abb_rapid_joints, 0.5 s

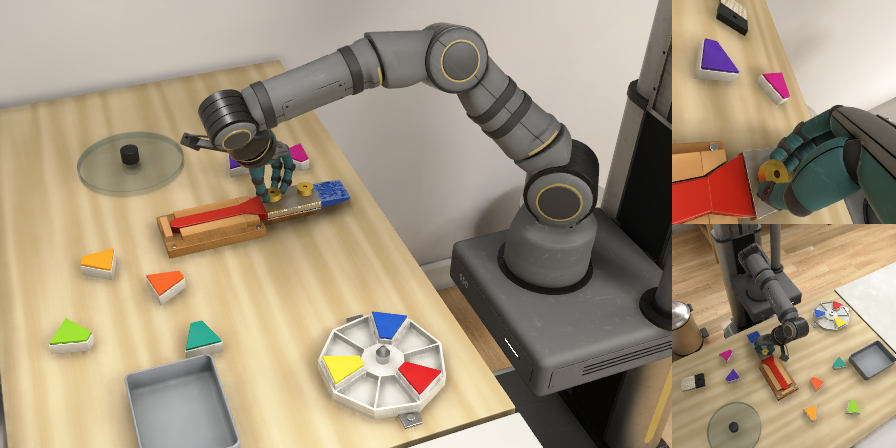R joints 35 38 36 72 -45 106 140, 455 -176 51, 0 0 -100, -77 -64 0, 19, tips 13 25 104, 18 55 105, 3 56 105. Torso joints 348. Base. Camera 733 853 843, -27 -73 -63, -94 35 0
MoveAbsJ [35.2,37.7,36.2,72.4,-45.0,105.7,140.0], vmax, fine, tool0;
g_MoveTo 18.6;
Set_thumb [12.9,24.7,103.9];
Set_index [18.0,55.5,104.9];
Set_middle [3.3,56.3,105.1];
Set_torso [348.5];
Set_base [0.0,0.0,0.0];

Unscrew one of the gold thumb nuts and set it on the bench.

MoveAbsJ [50.6,17.1,46.4,101.8,-52.8,71.0,103.8], vmax, fine, tool0;
g_MoveTo 3.5;
Set_thumb [13.5,36.7,100.6];
Set_index [17.0,47.5,102.9];
Set_middle [3.7,51.8,103.6];
